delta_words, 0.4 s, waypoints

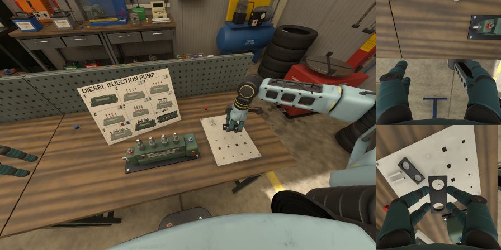R 210 473 367, 0 100 0, -13 0 -99, 29, tips 19 -23 130, 19 23 131, -19 23 131, -19 -23 130. L -445 289 94, 0 100 0, 98 0 22, 112, tips 19 66 131, 19 -66 131, -19 -66 131, -19 66 131. Base. Head -13 52. Camera 595, 0 78 62, 100 0 0

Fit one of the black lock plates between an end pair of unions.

R left 76 up 93 near 19 ccw 4 close 15t500506499i500491498m500492498r500508498 L right 0 tipaway 0 B500500500
